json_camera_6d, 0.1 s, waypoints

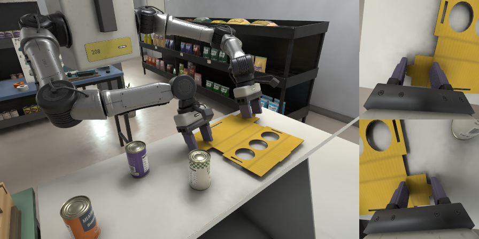R 63 67 686, 33 92 19, -77 38 -52, 51. L 267 -25 831, 25 96 14, -77 28 -57, 52. Base. Camera 411, -6 -88 -46
{"right": {"position": [0.063, 0.067, 0.686], "rotation": [0.551, -0.020, -0.835, -0.768, 0.380, -0.516], "gripper": 0.051}, "left": {"position": [0.267, -0.025, 0.831], "rotation": [0.588, -0.036, -0.808, -0.770, 0.284, -0.572], "gripper": 0.052}, "base": [0.000, 0.000, 0.000]}

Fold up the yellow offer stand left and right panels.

{"right": {"position": [0.071, 0.046, 0.685], "rotation": [0.550, -0.019, -0.835, -0.765, 0.390, -0.513], "gripper": 0.050}, "left": {"position": [0.255, -0.038, 0.814], "rotation": [0.588, -0.039, -0.808, -0.773, 0.267, -0.576], "gripper": 0.050}, "base": [0.000, 0.000, 0.000]}
